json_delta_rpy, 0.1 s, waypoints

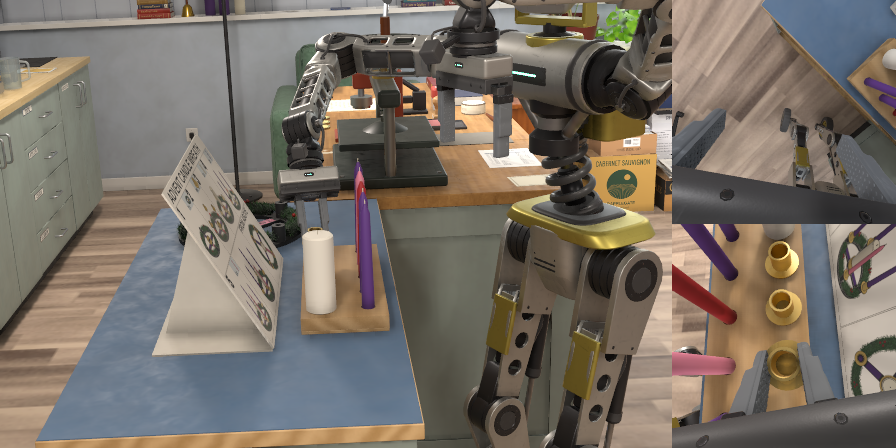R 473 -151 952, 19 54 -82, 94 -34 0, 28. L 458 306 1204, 0 0 -100, 0 -100 0, 110. Base. Camera 1261 1358 1507, -46 -83 -30, -87 49 -4

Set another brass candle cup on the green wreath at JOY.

{"right": {"position": {"x": -4.9, "y": -89.3, "z": 20.0}, "rotation": {"roll": -0.1, "pitch": 0.0, "yaw": -16.9}, "grip": 0.00}, "left": {"position": {"x": -0.1, "y": -0.6, "z": -1.2}}, "base": {"forward": -0.1, "left": -0.1, "turn_left": 0.0}}
